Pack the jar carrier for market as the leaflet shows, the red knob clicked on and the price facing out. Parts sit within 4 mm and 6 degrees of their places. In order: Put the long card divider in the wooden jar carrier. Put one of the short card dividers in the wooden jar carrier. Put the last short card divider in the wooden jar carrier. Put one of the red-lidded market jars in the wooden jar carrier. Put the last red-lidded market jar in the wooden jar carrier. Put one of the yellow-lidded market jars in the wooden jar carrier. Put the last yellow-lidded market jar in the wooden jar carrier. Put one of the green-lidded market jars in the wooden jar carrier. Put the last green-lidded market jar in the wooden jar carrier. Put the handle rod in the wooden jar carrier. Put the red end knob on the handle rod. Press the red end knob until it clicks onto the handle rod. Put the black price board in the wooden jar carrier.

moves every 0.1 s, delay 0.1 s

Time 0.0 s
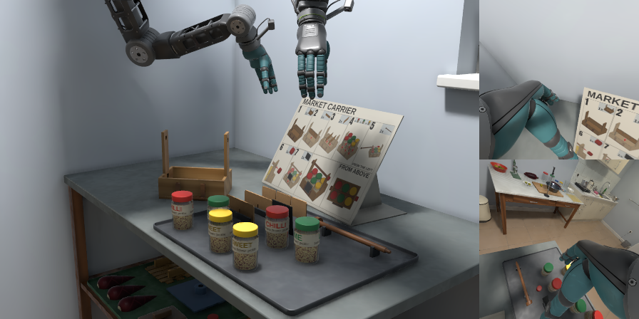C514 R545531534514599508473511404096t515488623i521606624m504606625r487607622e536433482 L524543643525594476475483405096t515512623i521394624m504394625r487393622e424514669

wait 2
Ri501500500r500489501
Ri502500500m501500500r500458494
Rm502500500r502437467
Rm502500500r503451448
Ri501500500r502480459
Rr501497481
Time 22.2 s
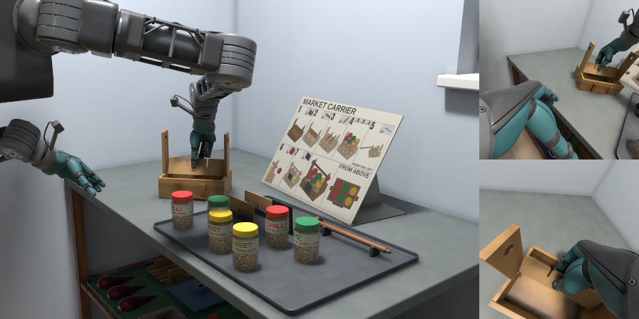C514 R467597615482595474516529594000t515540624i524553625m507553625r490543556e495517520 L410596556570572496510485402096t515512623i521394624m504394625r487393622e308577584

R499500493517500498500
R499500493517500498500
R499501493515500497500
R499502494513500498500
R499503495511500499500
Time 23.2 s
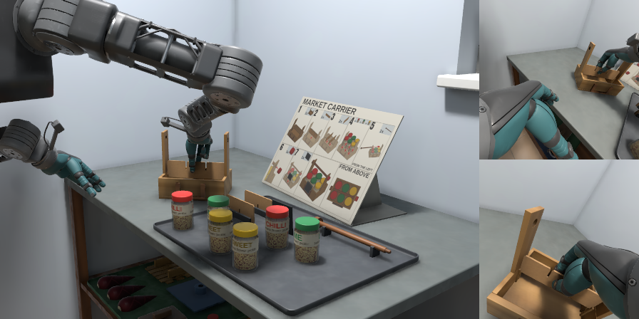C514 R467599611488598513516489598000t516540624i524553625m507553625r490543556e496523499 L410596556570572496510485402096t515512623i521394624m504394625r487393622e308577584

R500507500
R500506500
R500506500
R500506500
R500506500
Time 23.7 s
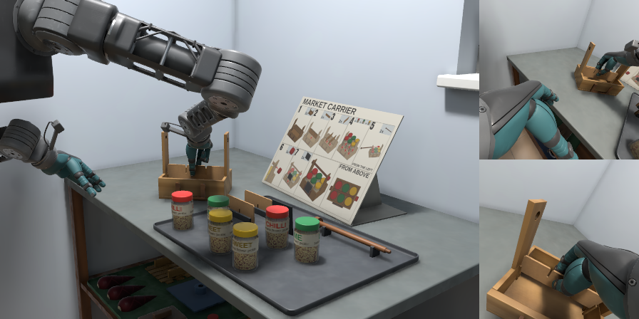C514 R467601611488598515516487598000t516540624i524553625m507553625r490543556e495525499 L410596556570572496510485402096t515512623i521394624m504394625r487393622e308577584

R500506500
R500506500
R500506500e500501502
R500506500e500501502
R500506500e499502502
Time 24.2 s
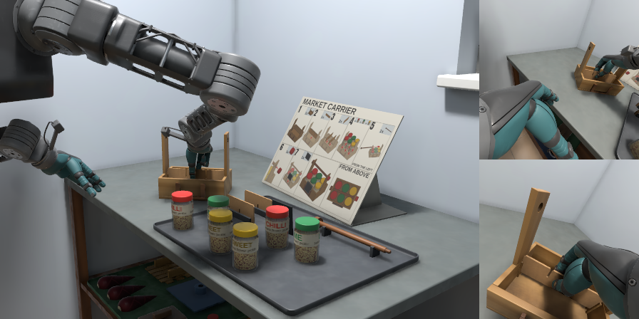C514 R466605611488598515516487598000t516540624i524553625m507553625r490543556e495526500 L410596556570572496510485402096t515512623i521394624m504394625r487393622e308577584

R500506499e499502501
R500506500
R500507500
R500505500
hold
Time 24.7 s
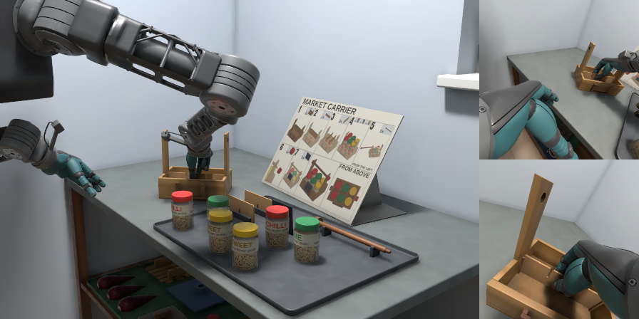C514 R467608611488598515516487598000t516540624i524553625m507553625r490543556e494527500 L410596556570572496510485402096t515512623i521394624m504394625r487393622e308577584

hold
Rt501508498i499496499m499496499
Rt500503499i500499499m500499499
Rt500499500i500501500m500501500
Rt500497500i500503500m500503500
Rt500495500i500505500m500505500
Rt500492500i500508500m500508500r500498504
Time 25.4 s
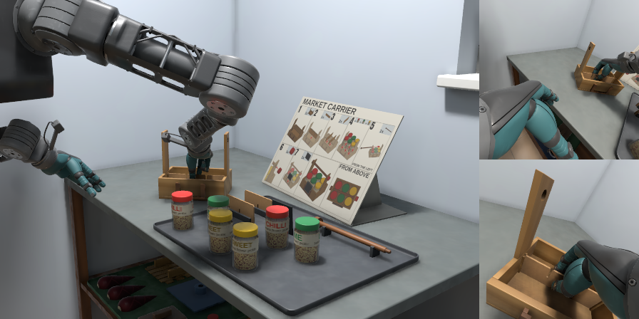C514 R467608611488598515516487598003t515537624i524556626m506556625r490543556e494528500 L410596556570572496510485402096t515512623i521394624m504394625r487393622e308577584

Rt500495500i500506500m500506500r500497506
Rr500497507
R499499500r500499505
R499490500r500500504
R500480499
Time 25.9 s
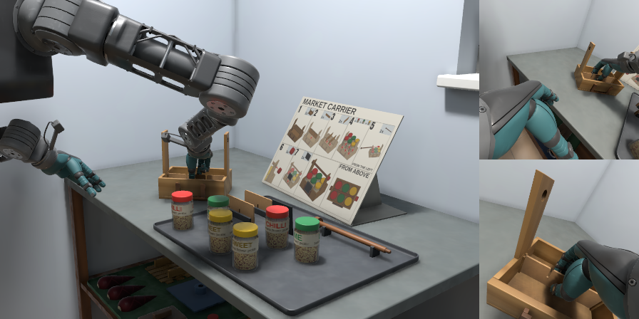C514 R466608611488598515516487598016t515531624i524563626m507562625r490540564e494528500 L410596556570572496510485402096t515512623i521394624m504394625r487393622e308577584

R500470495500502500500
R499466487500504501500
R496467474501508503500
R496472461502511504500
R499484452502513505500
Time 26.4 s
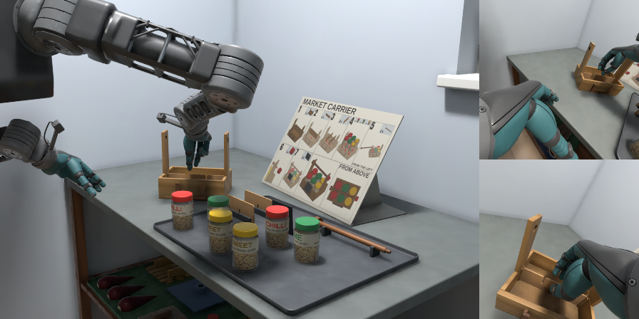C514 R466593604487598517524487596016t515531624i524563626m507563625r490540566e496522493 L411596556570572496510485402096t515512623i521394624m504394625r487393622e308577584

R505494449502514505500
R520500455501515506500
R534500462501515506500
R545500469502514505500
R548501472502514505500
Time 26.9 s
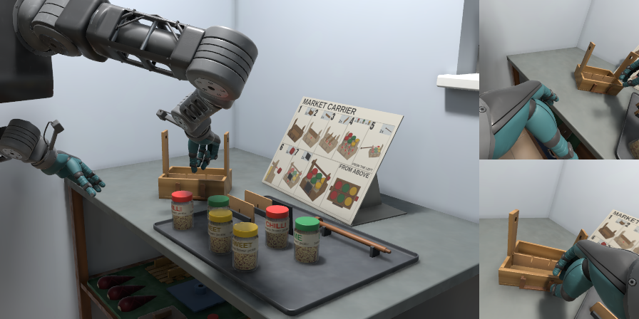C514 R474590582483596524549487587016t515531624i524563626m507563625r490540566e492514469 L410596556570572496510485402096t515512623i521394624m504394625r487393622e308577584

R549501473502514505500
R548500473502514505500
R548500472501514505500
R548500473501514505500
R548500474502514505500
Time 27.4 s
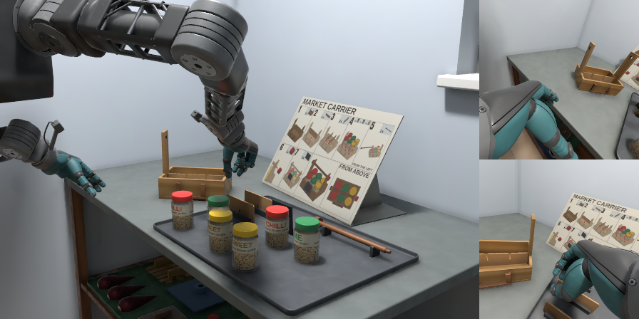C514 R499590568481593531569490572016t515531624i524563626m507563625r490540566e487504457 L410596556570572496510485402096t515512623i521394624m504394625r487393622e308577584

R546502474502514504500
R537506478501511503500
R526511485501508503500
R513509493
R504504498500502500500
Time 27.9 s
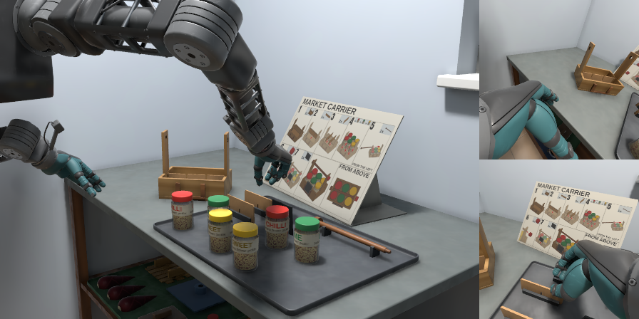C514 R517593558481591537582493557016t515531624i524563626m507563625r490540566e485500453 L410596556570572496510485402096t515512623i521394624m504394625r487393622e308577584

hold
hold
hold
R500506503500499500500t500496500i500503500m500503500
R500513505
R499522506t500497500
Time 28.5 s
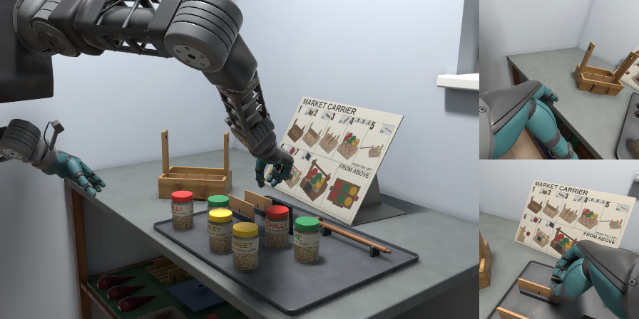C514 R517594558482591537582493557018t515530624i524563625m507563625r490540566e486501454 L410596556570572496510485402096t515512623i521394624m504394625r487393622e308577584

R499527504
R499527503
R499522502
R499512502
R500505500
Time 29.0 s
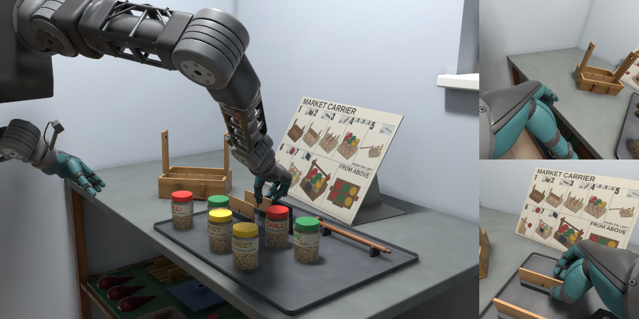C514 R517605560482591537582493557023t515528624i524566626m507565625r490540566e488508459 L410596556570572496510485402096t515512623i521394624m504394625r487393622e308577584

hold
R500500500500499500500
hold
R500500500
hold
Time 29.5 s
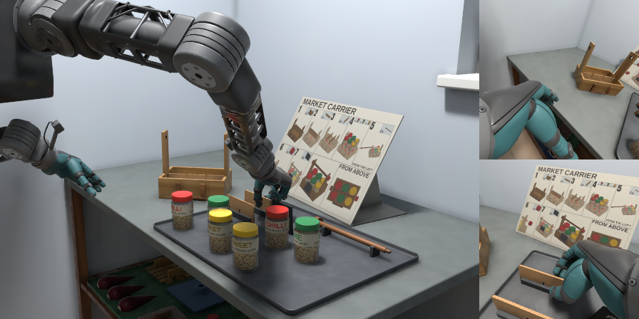C514 R517607560482591537581493558023t515528624i524566626m507565625r490540566e488509459 L410596556570572496510485402096t515512623i521394624m504394625r487393622e308577584

Rt500505500i500494500m500495500
hold
Rt500505500i500494500m500495500
Rt500504500i500494500m500495500
Rt500504500i500494500m500495500
Rt500504500i500494500m500495500
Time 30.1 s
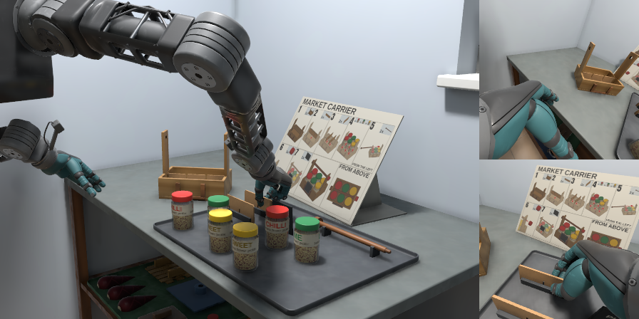C514 R517607560481591537581493558010t515533624i524558626m507559625r490540566e488509459 L410596556570572496510485402096t515512623i521394624m504394625r487393622e308577584

Rt500504500i500494500m500495500
Rt500504500m500495500
Rt500501500m500499500
Rt500505498i499496498m499498498
Rt501510496i498495497m499497497r500500497
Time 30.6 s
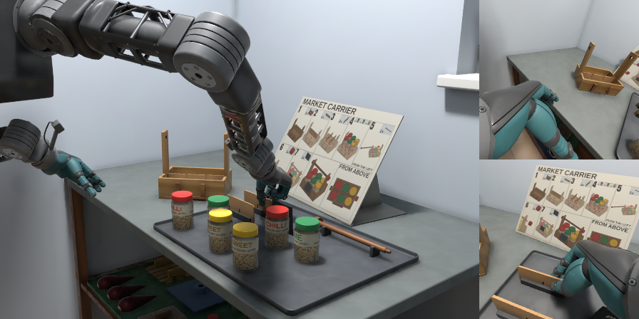C514 R517607560482591537581493558001t515537625i525552626m507553626r490540566e488509459 L410596556570572496510485402096t515512623i521394624m504394625r487393622e308577584

Rt501512496i498494498m500496498
Ri498494498r500500497
R500499500m500496498r500500497
R500494500
R500488500r500500497
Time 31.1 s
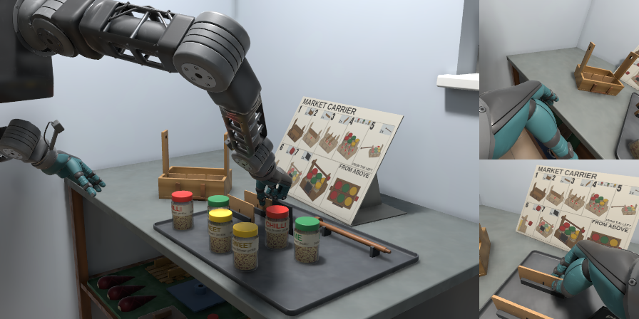C514 R517607560481591537581493558000t515538624i524551626m507552625r490540562e488509459 L410596556570572496510485402096t515512623i521394624m504394625r487393622e308577584

R500480500
R500476500r500501497
R500475500
R500480500
R500488500r500501499
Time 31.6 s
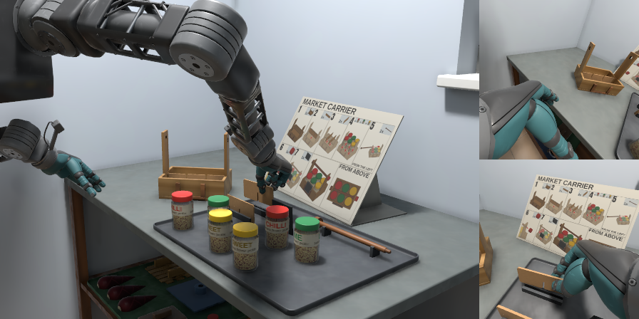C514 R517597560482591537581493558000t515538624i524551626m507552625r490541558e487504456 L410596556570572496510485402096t515512623i521394624m504394625r487393622e308577584

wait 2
Rr500501499
hold
R499492501500502500500
R496479502500505500500
R485475508500510500500
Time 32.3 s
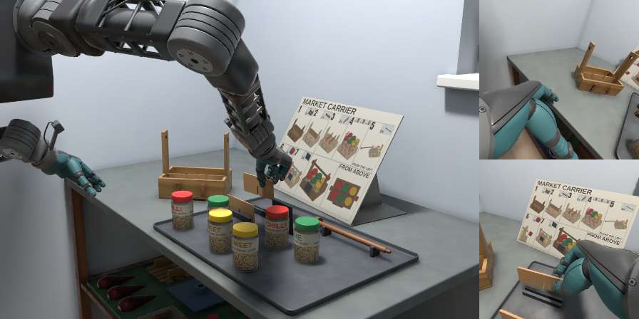C514 R517593560482591537582493557000t515538624i524551626m507552625r490543556e486502455 L410596556570572496510485402096t515512623i521394624m504394625r487393622e308577584

R469484517500514501500
R457495524500516501500
R453499527501517501500
R453500526501518501500
R453500526500518501500
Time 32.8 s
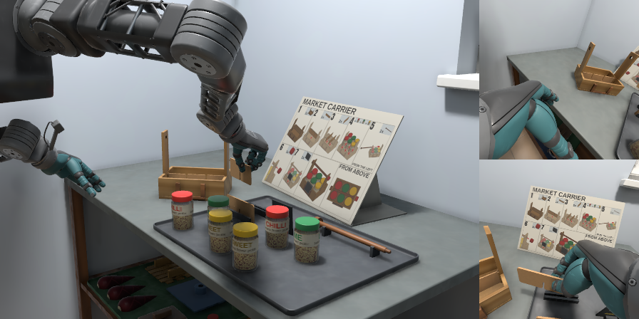C514 R502586569490591541593494537000t515538624i524551626m507552625r490543556e488505458 L410596556570572496510485402096t515512623i521394624m504394625r487393622e308577584

R453500527500517500500
R453500527500517500500e508545551
R456501528500518501500e503546558
R462501532499518501500e498545564
R475501537499518501500
